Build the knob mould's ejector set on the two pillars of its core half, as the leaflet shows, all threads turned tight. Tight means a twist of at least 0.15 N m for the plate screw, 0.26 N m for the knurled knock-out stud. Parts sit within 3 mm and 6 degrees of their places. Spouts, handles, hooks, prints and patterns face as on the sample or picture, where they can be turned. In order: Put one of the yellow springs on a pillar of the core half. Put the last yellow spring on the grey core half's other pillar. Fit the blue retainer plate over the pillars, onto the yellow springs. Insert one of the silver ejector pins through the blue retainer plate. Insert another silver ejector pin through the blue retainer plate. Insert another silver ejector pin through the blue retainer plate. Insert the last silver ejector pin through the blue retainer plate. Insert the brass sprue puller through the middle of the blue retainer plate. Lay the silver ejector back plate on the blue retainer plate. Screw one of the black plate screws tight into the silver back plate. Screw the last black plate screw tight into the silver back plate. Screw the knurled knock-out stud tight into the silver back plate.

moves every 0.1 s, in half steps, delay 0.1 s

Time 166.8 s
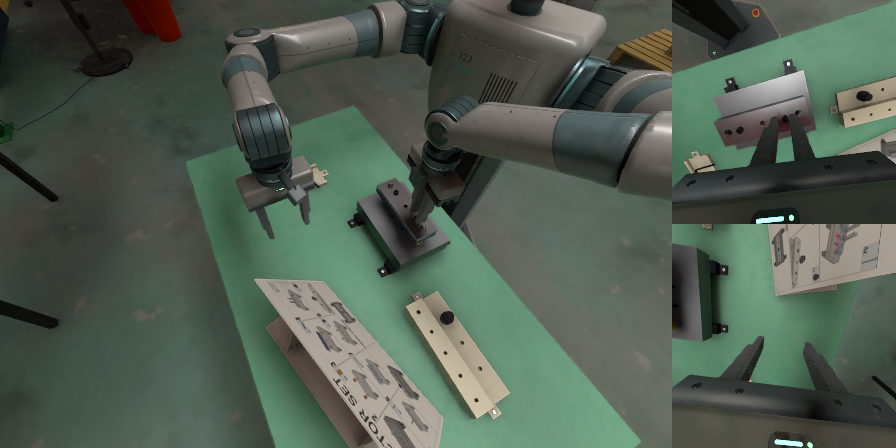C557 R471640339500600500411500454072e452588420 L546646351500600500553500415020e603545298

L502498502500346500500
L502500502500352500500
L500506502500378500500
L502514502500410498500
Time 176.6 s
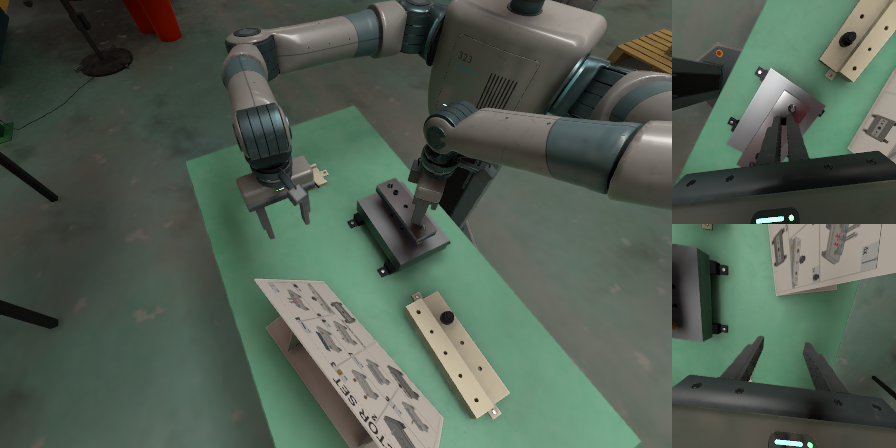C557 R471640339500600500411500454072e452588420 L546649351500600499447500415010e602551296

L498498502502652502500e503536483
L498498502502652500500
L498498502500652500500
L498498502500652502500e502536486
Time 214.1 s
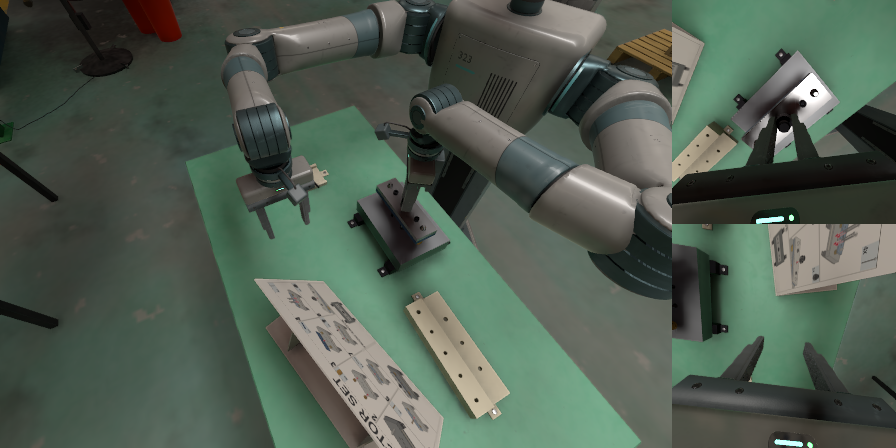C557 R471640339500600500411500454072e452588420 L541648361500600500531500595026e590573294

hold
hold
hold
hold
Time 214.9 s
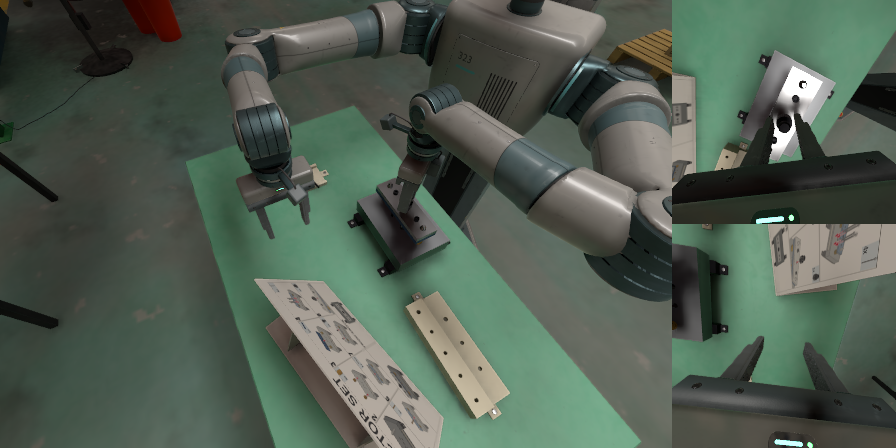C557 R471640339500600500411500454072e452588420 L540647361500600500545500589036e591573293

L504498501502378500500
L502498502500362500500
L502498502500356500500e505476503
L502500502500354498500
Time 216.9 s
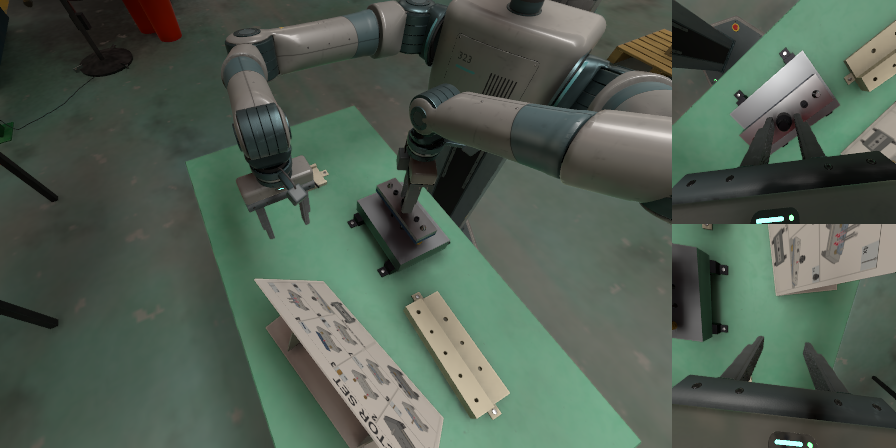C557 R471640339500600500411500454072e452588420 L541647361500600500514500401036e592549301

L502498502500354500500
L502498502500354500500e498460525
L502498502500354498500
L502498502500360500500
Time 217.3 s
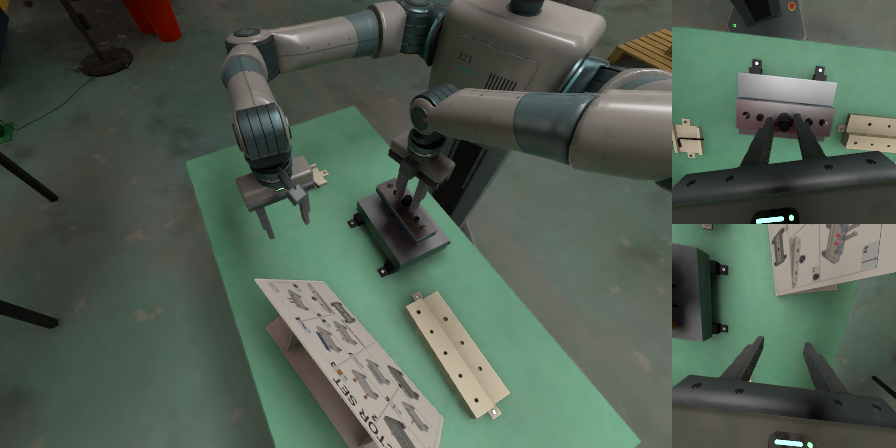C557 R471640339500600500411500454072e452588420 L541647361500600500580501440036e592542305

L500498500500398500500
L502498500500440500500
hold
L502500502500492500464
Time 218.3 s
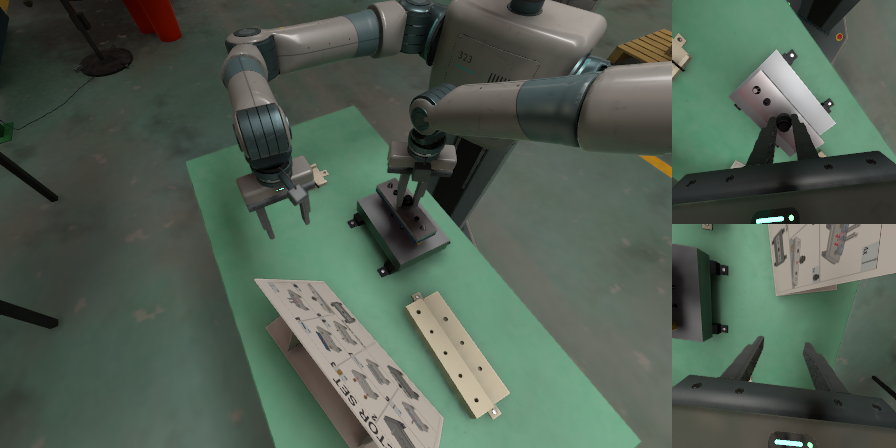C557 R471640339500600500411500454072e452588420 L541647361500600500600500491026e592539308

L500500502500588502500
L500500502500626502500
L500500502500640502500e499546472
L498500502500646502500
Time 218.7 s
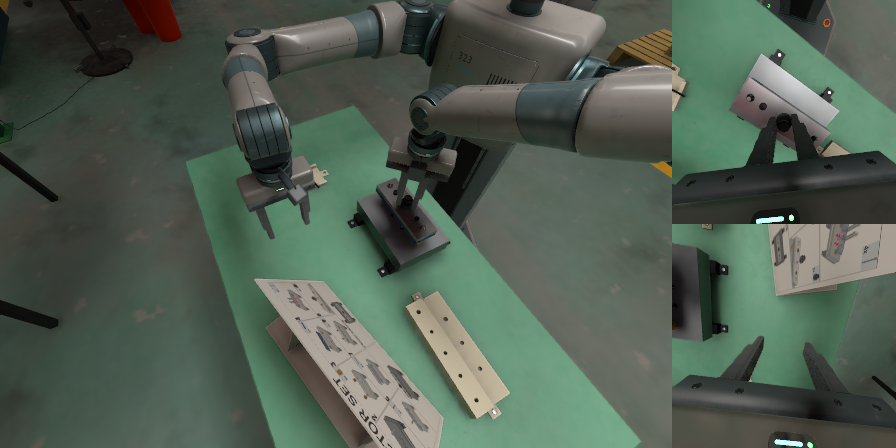C557 R471640339500600500411500454072e452588420 L541647361500600500587500450026e592543305

L498500502500648502500
L498500502500648502500
L498500502500648502500e500546476
L498500502500648502500
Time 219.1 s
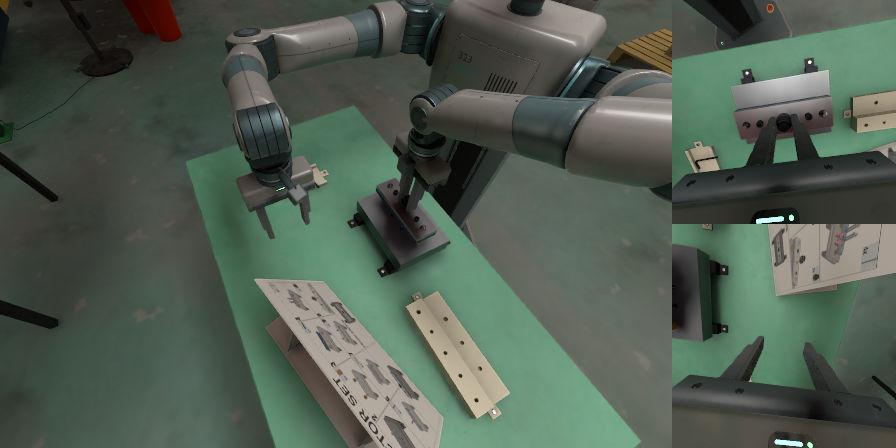C557 R471640339500600500411500454072e452588420 L541647361500600500527500404026e592550301

L498500502502648502500
L498500502502648502500e503542479
L498500502502648502500
L498500502502648502500
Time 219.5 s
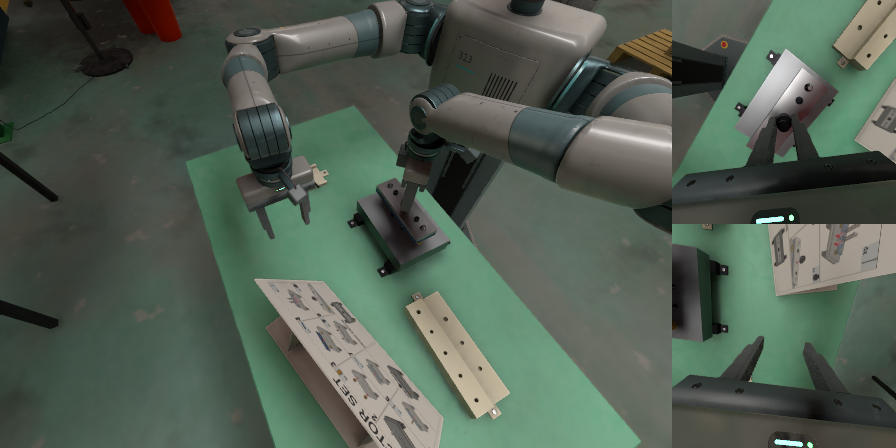C557 R471640339500600500411500454072e452588420 L541648361500600500451500413026e592555299

L498500502502648502500e501542484
L498500502502648502500
L498500502502650502500
L498500502500650502500e498540488
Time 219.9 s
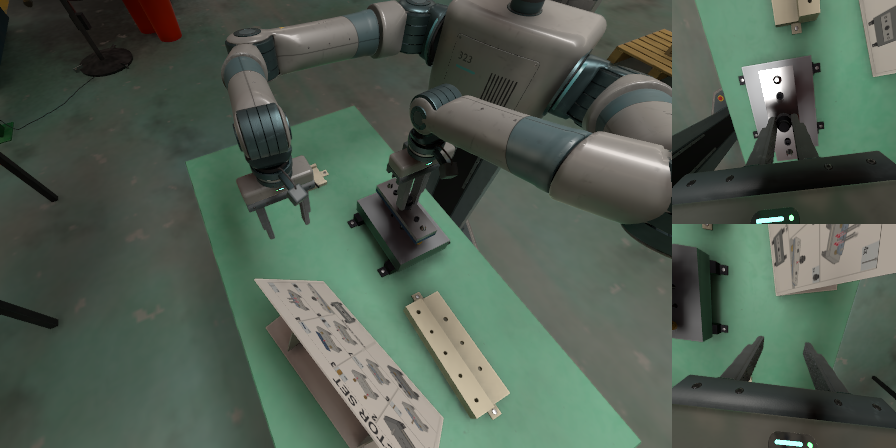C557 R471640339500600500411500454072e452588420 L541648361500600500404500473026e592561296

L500500502500648502500
L500500502500648502500e500532490
L500500502500648502500
L500500502500648502500
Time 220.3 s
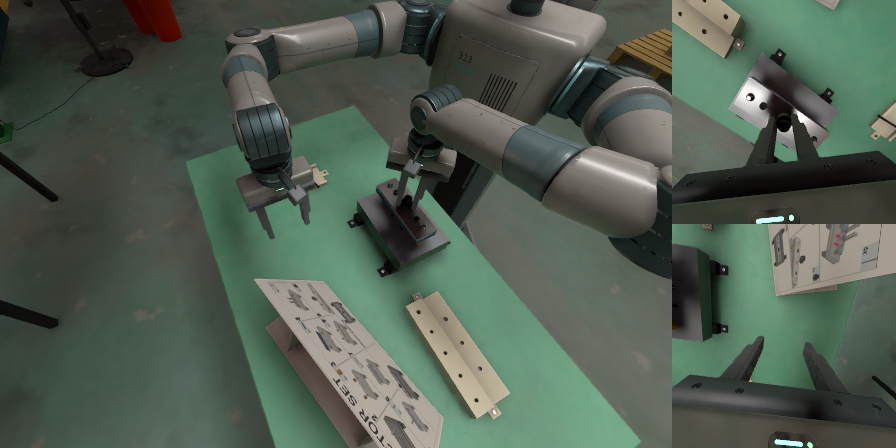C557 R471640339500600500411500454072e452588420 L541648361500600500413500549026e591565295

L500500502500648502500e499534492
L500500502500648502500
L500500502500648502500
L500500502500648502500e501532492
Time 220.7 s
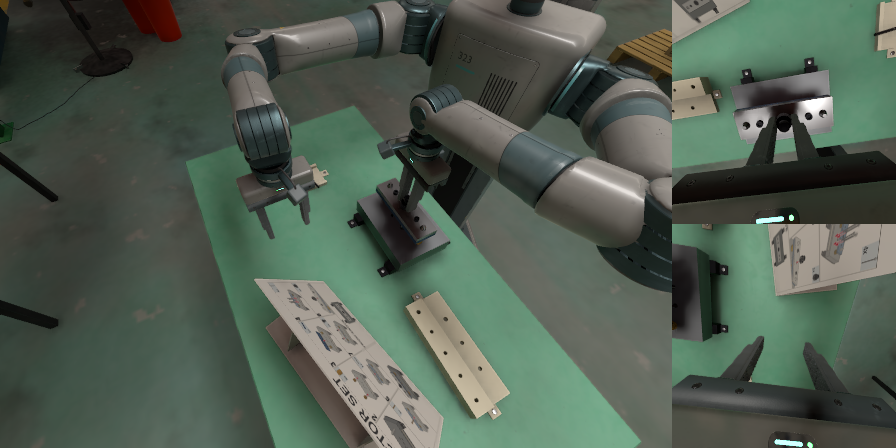C557 R471640339500600500411500454072e452588420 L541648361500600500474500597026e591570294

L500500502500640502500
L500498502502604500500
hold
hold
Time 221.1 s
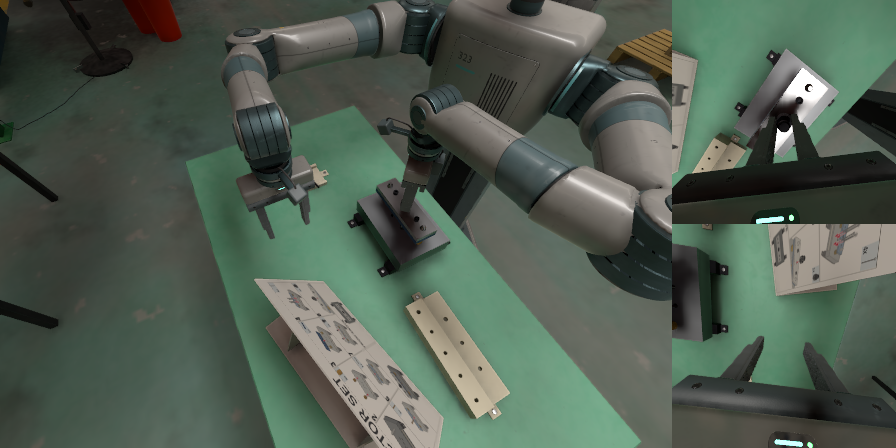C557 R471640339500600500411500454072e452588420 L541648361500600500541500591026e591573293

hold
hold
hold
L500498502500500502510
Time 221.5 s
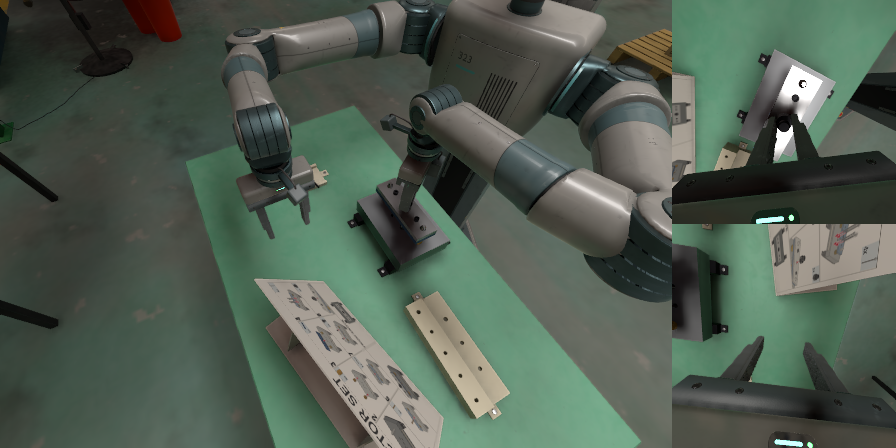C557 R471640339500600500411500454072e452588420 L541648361500600500547500588026e590574293

hold
hold
hold
L502500502500492500500
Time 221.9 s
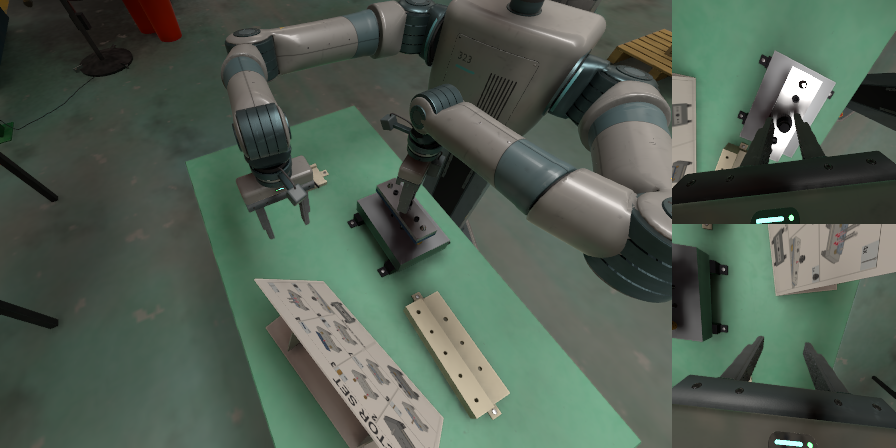C557 R471640339500600500411500454072e452588420 L541648361499600500547500588036e591574293

L502500502500456500500
L502500502500414500500e502486502
L502498502502378500500
L502498502502362500500
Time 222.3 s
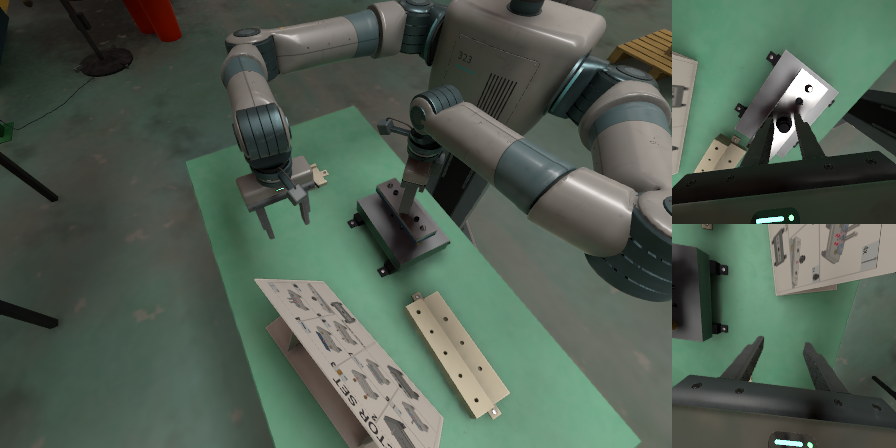C557 R471640339500600500411500454072e452588420 L541648361499600500515500599036e591572294

L502498502502356500500e505474505
L502498500500354498500
L502498500500354498500
L500498502500354500500
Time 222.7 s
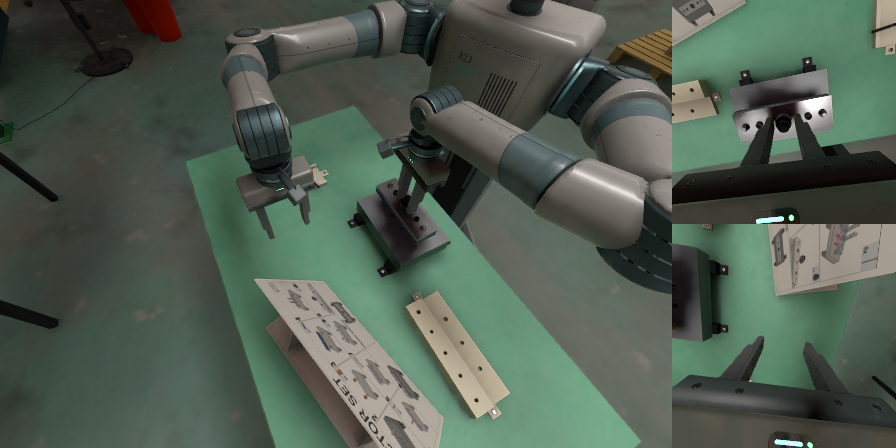C557 R471640339500600500411500454072e452588420 L541648361500600500441500581036e591567295

L502498502500354500500e505474505
L502498502500354500500
L502498502500354500500
L502498502500354500500e503472508
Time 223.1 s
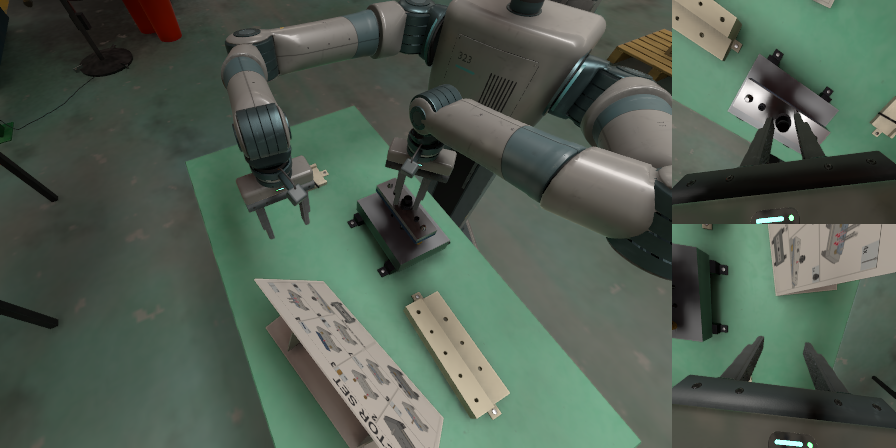C557 R471640339500600500411500454072e452588420 L541648361500600500401500516036e591563296

L500498502500354500500
L502498502500354500500e504468510
L502498502500354500500
L502498502500354500500e502468512
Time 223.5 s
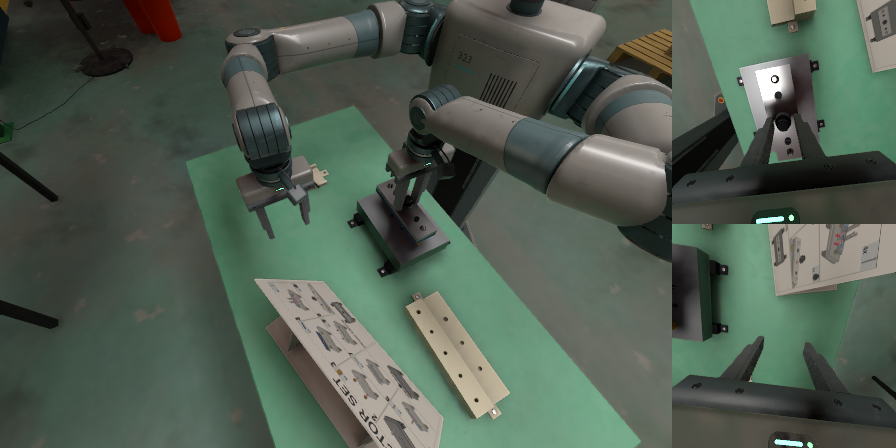C557 R471640339500600500411500454072e452588420 L541648361500600500419500441036e592558298

L502498502500354500500
L502498500500354500500e502466514
L502500500500354500500
L502498500500354500500
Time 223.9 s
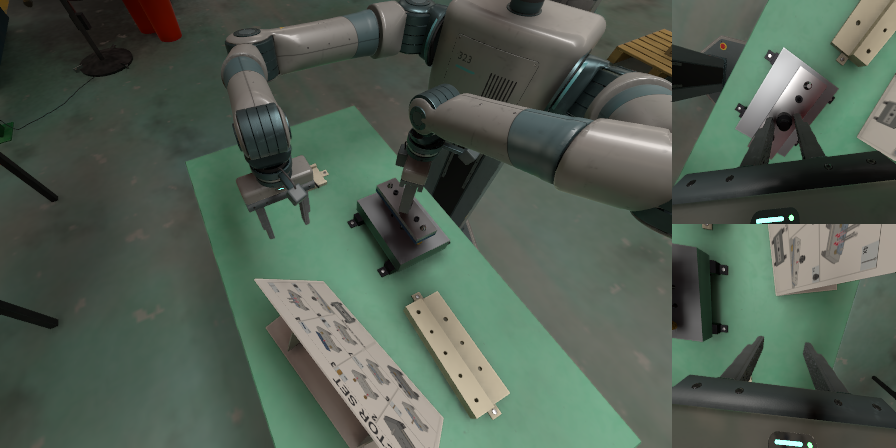C557 R471640339500600500411500454072e452588420 L541648361500600500484500401036e592553300

L502498502500354500500e501466516
L502498502500354500500
L502498502500354500500e500460522
L502500502500354500500
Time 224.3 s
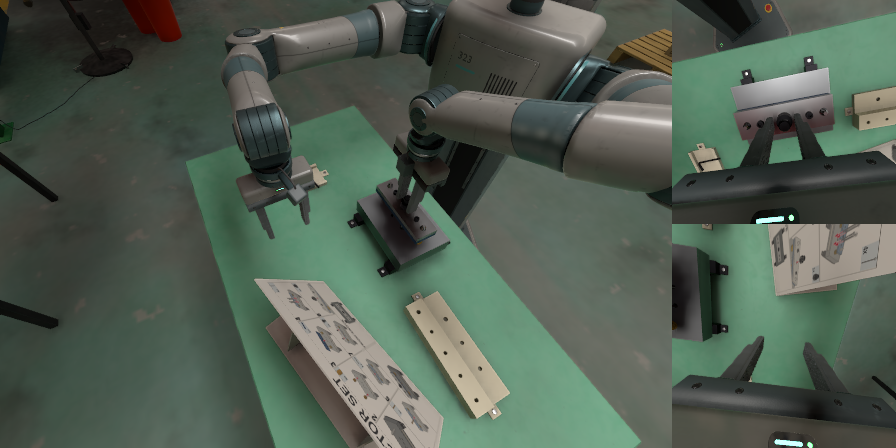C557 R471640339500600500411500454072e452588420 L541648361500600500559500419036e592547303

L500498502500354500500
L500498502500360500500e498460525
L502498500500398500500
L502498500500440500500
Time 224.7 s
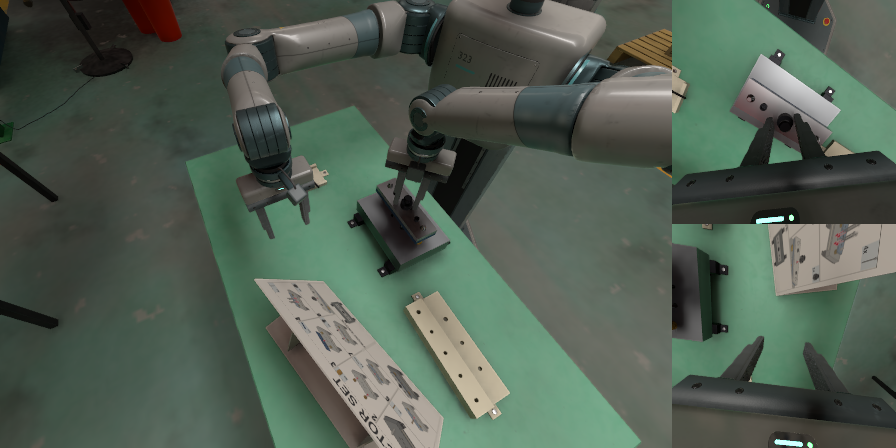C557 R471640339500600500411500454072e452588420 L541648361500600500598500480036e592540307

hold
L502498502500492500464
hold
hold
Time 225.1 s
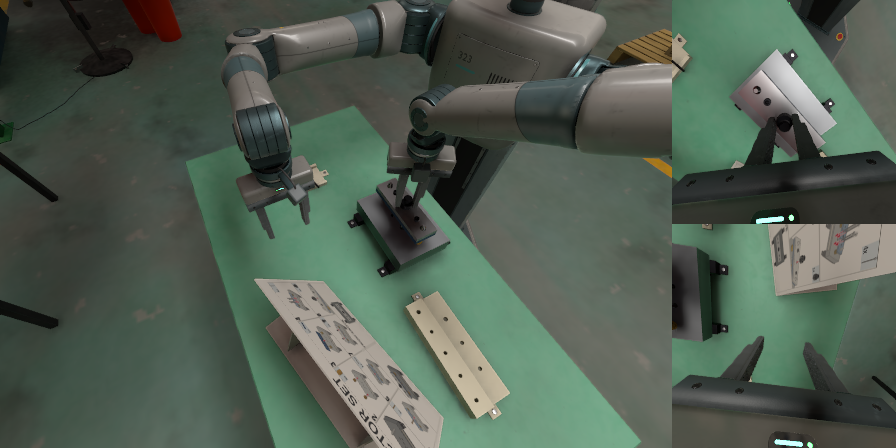C557 R471640339500600500411500454072e452588420 L541648361500600500600500491027e592539307

hold
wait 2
L498498502500544500500
L498498502500586502500
L498498502500624502500e502544473
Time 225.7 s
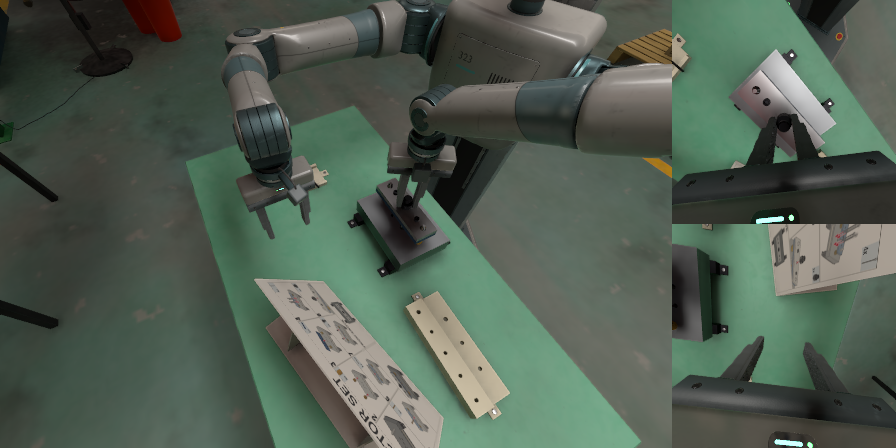C557 R471640339500600500411500454072e452588420 L541648361500600500598500482026e592541306

L498498502500640502500
L498498502500646502500
L498498502500646502500e502546473
L498498502500646502500
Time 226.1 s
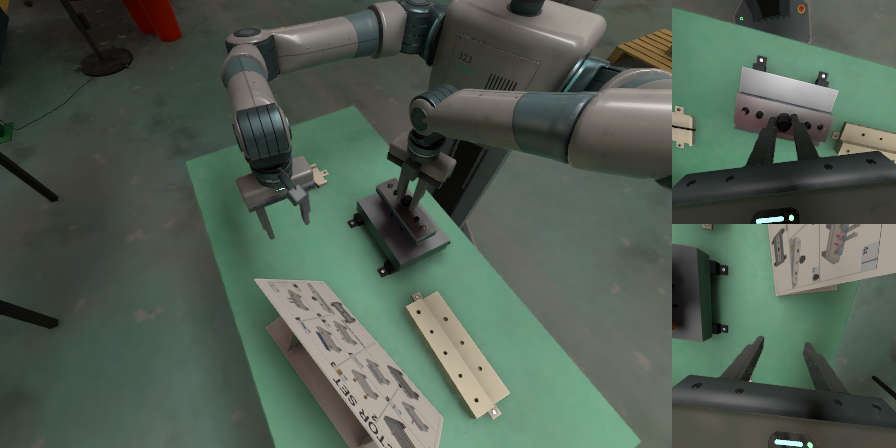C557 R471640339500600500411500454072e452588420 L541648361500600500562500421026e592547302

L498498502500648502500
L498498502500648502500e501542480
L498498502500648502500
L498498502502648502500
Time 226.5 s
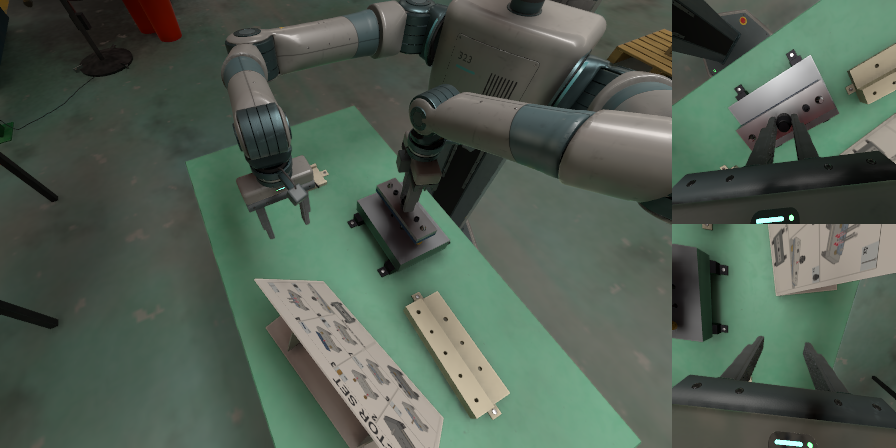C557 R471640339500600500411500454072e452588420 L541648361500600500489500401026e592553300

L498498502502648502500e503540481
L498498502502646502500
L498498502502646502500
L498498502502646502500e500536488
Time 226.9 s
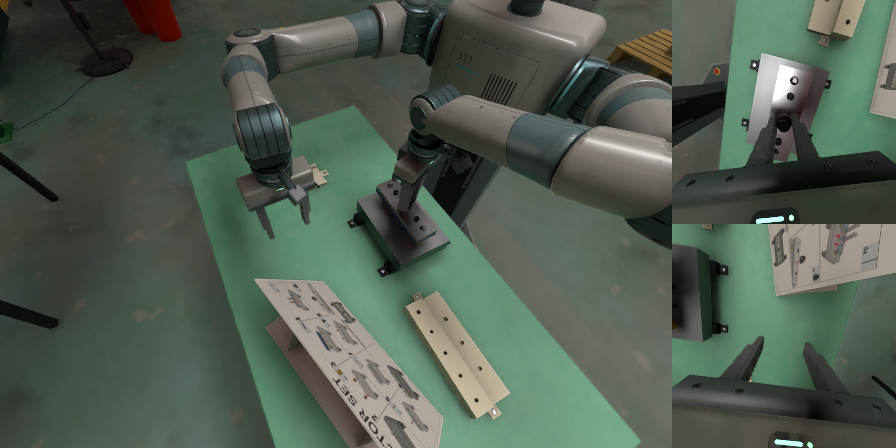C557 R471640339500600500411500454072e452588420 L541648361500600500422500437026e592559297

L498498502500648502500
L498498502500648502500
L498498502500648502500
L498498502500648500500e496536490
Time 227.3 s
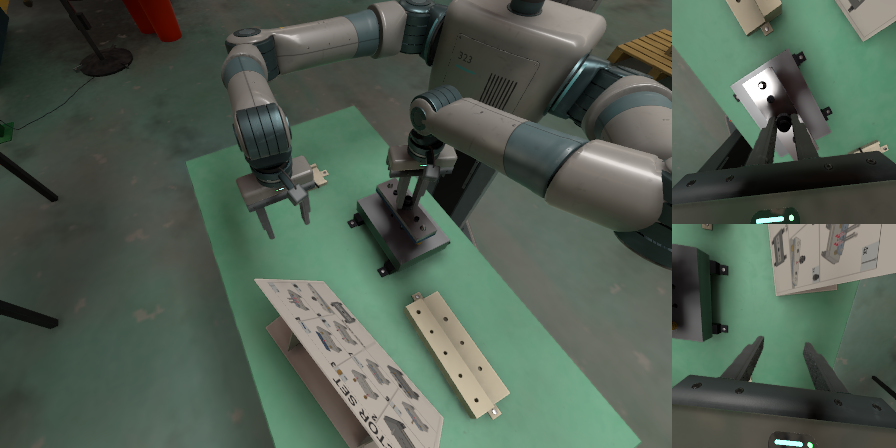C557 R471640339500600500411500454072e452588420 L541648361500600500401500510026e591564296

L498498502500648502500
L498498502500648502500e499532492
L498498502500646502500
L498498502500646502500e499528494
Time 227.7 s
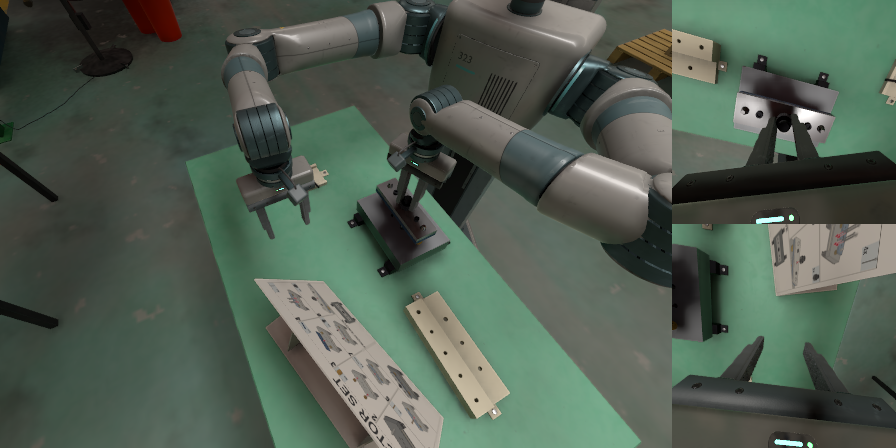C557 R471640339500600500411500454072e452588420 L541648361500600500437500577026e591568294

L498498502500646502500
L498498502500648502500
L498498502500640502500e499530494
L498498502500604502500
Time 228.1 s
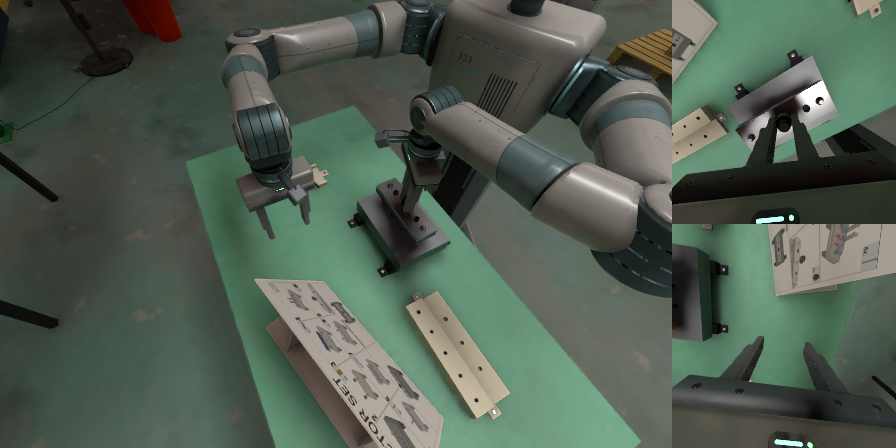C557 R471640339500600500411500454072e452588420 L541648361500600500509500600026e591572294

L498498502500562500500
hold
hold
hold
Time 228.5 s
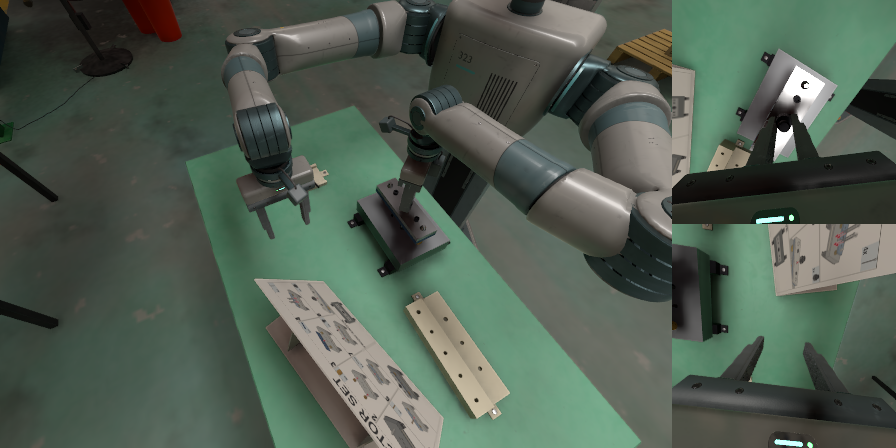C557 R471640339500600500411500454072e452588420 L541648361500600500543500590026e590573294

hold
L500498502500500500500
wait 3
L500498502500500500510
L498498502502494502500
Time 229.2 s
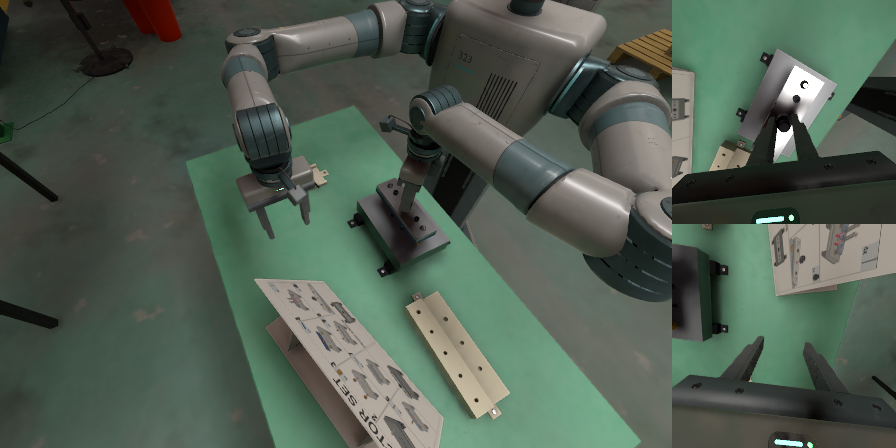C557 R471640339500600500411500454072e452588420 L541648361500600500543500590029e590573294

L500498502502458502500
L502500502502416502500
L502500502500380500500e504482501
L502498502500362498500
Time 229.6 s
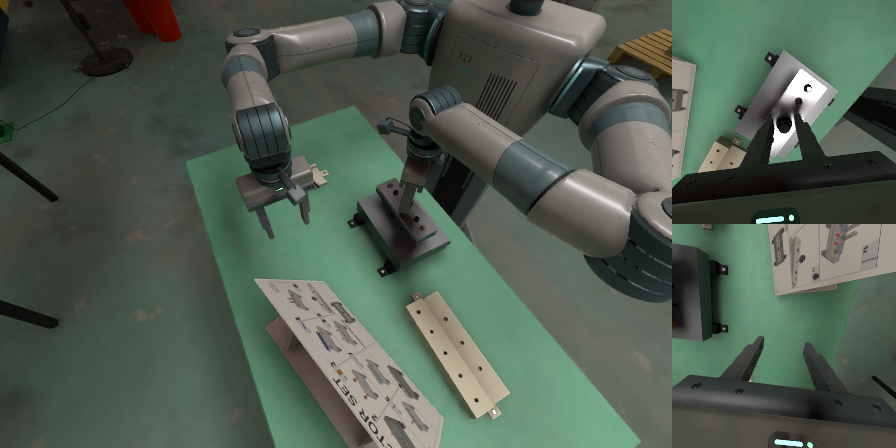C557 R471640339500600500411500454072e452588420 L541648361499600501520500598036e591573293

L500498502500356498500
L502498502500354500500e505476503
L502498500500354500500
L502498500500354500500
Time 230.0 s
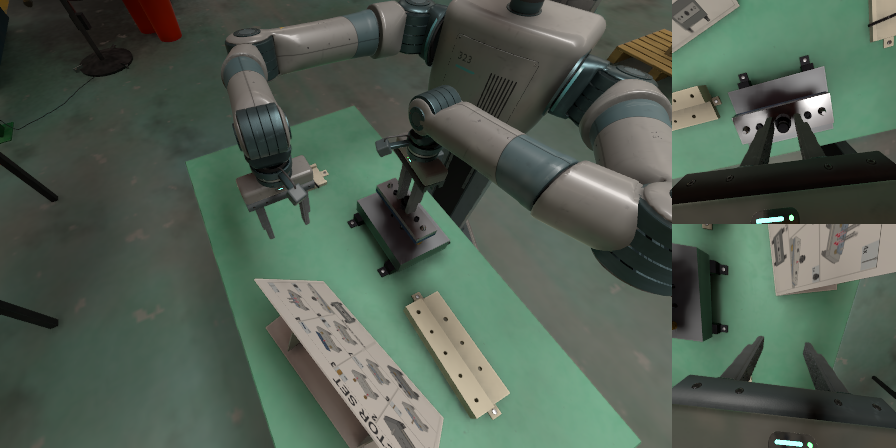C557 R471640339500600500411500454072e452588420 L541648361500600500446500584036e591568294

L502498500500354500500e503474506
L502498502500354500500
L502498502500354500500e503470508
L502498502502354500500
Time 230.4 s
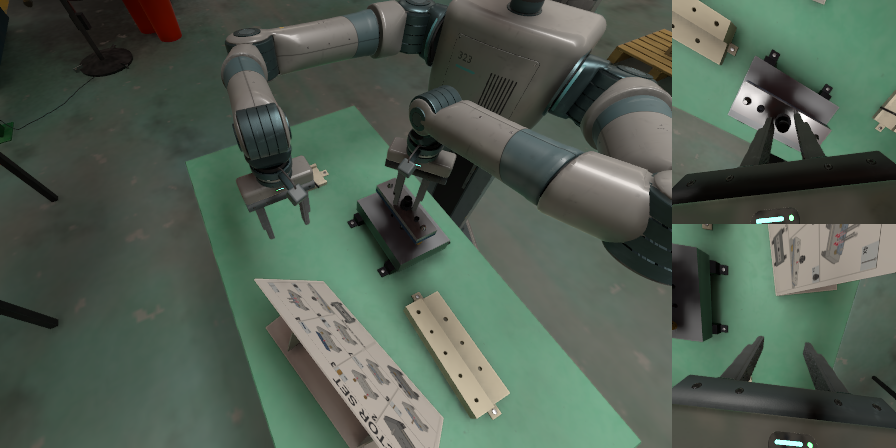C557 R471640339500600500411500454072e452588420 L541648361500600500402500522036e591564296

L502498502502354500500e504472510
L502498502500354500500
L502498502500354500500
L500498502500354500500e502472510
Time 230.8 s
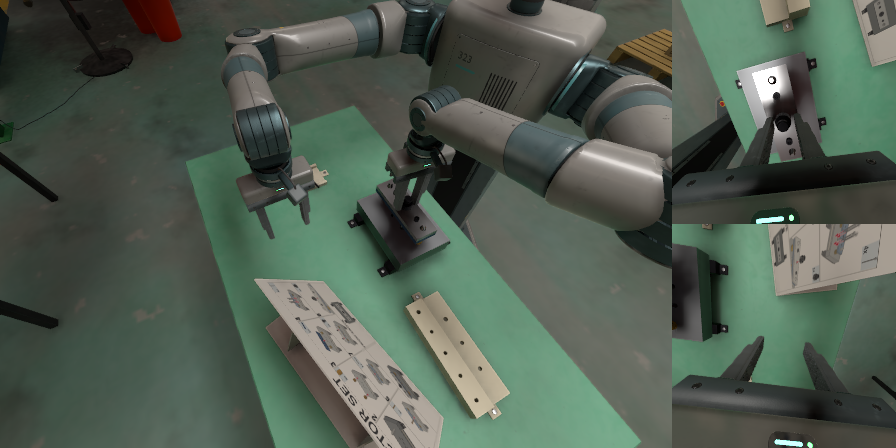C557 R471640339500600500411500454072e452588420 L541648361500600500416500446036e592559297

L500498502500354500500
L502498502500354500500e502466514
L502498502500354500500
L502498502500354500500
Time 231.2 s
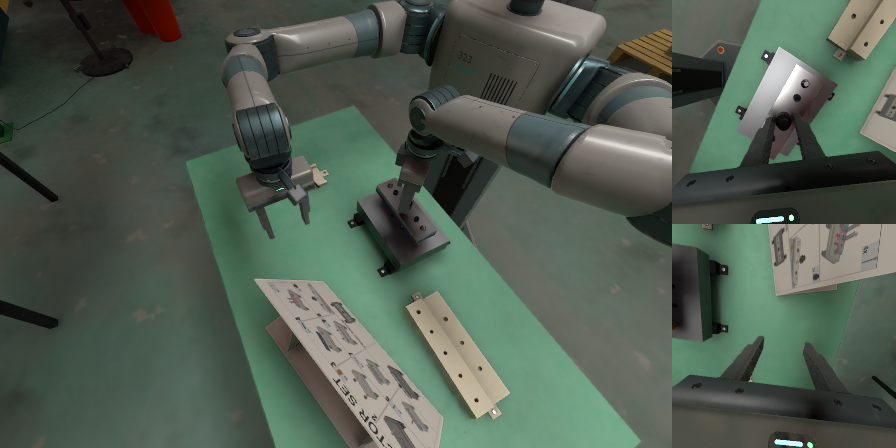C557 R471640339500600500411500454072e452588420 L540648361500600500478500402036e592554299

L502498500500354500500e501466516
L502498500500354500500
L502500500500354500500
L502500502502362500500e501466518
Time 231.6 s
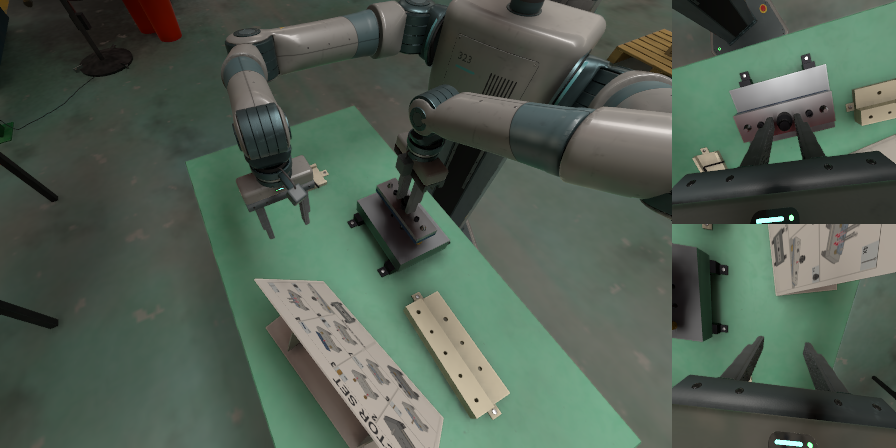C557 R471640339500600500411500454072e452588420 L540648361500600500553500415036e592548302

L502498502500398500500
L502498502500440500500
hold
L502500500500492500464
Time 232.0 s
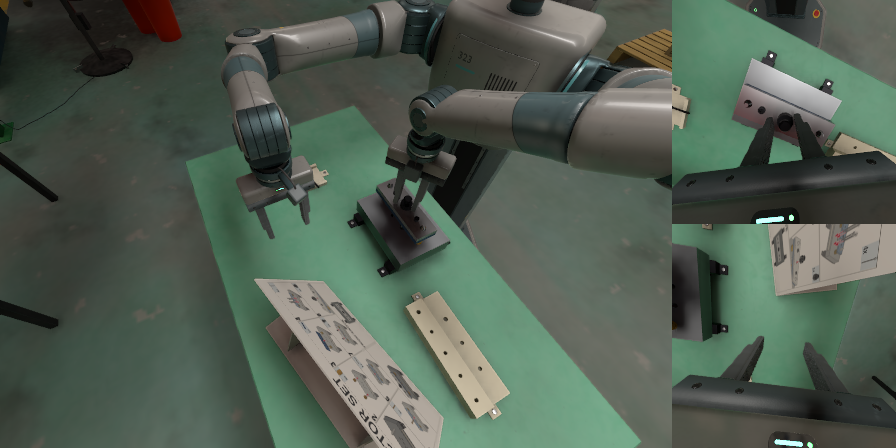C557 R471640339500600500411500454072e452588420 L540648361499600500589501454036e592544304

L502498500
hold
L498498502
hold
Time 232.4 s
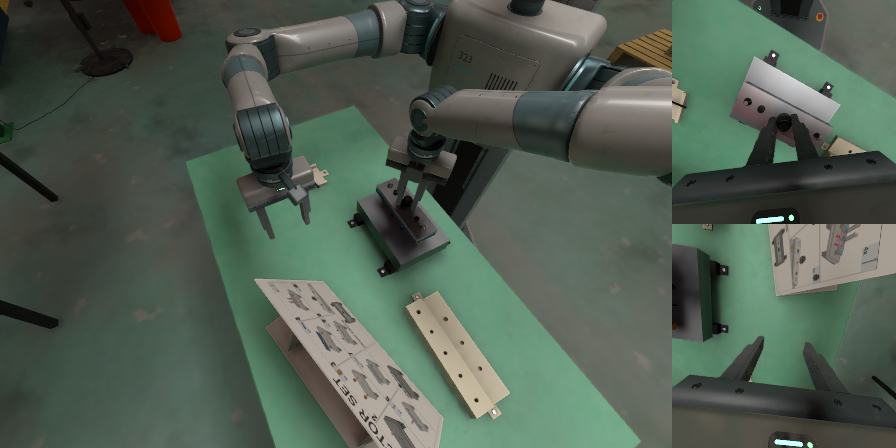C557 R471640339500600500411500454072e452588420 L541648361500600500590500456026e592544304

hold
L498498502500544502500
L498498502500588502500
L498498502500626502500e502542475
L498498502500642502500
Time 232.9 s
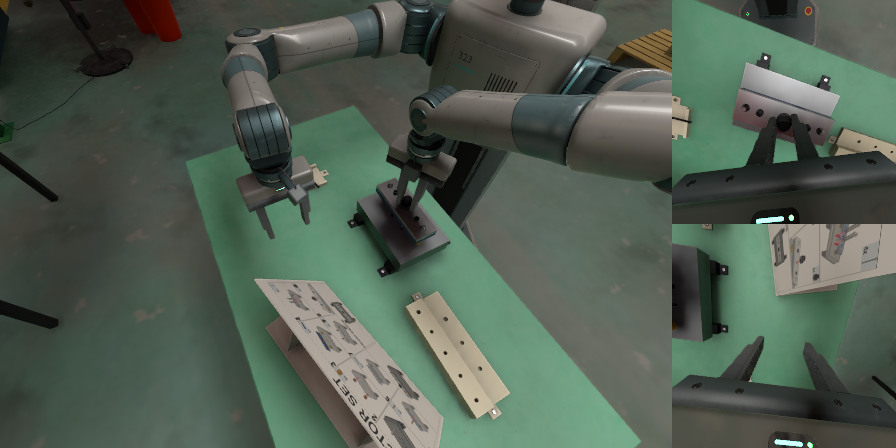C557 R471640339500600500411500454072e452588420 L541648361500600500570500429026e592547303

L498498502500646502500
L498498502500648502500e502542477
L498498502502648502500
L498498502502650502500
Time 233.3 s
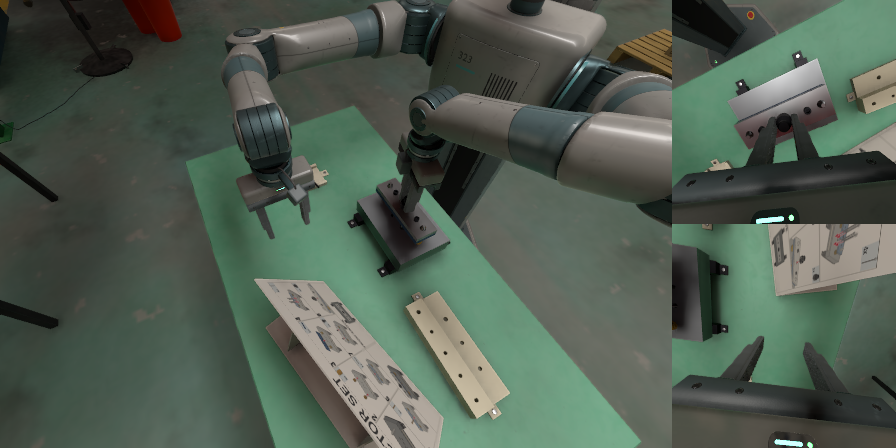C557 R471640339500600500411500454072e452588420 L541648361500600500500500400026e592553300

L498498502502650502500e503540481
L498498502502650502500
L498498502502648502500
L498498502502648502500e502538486
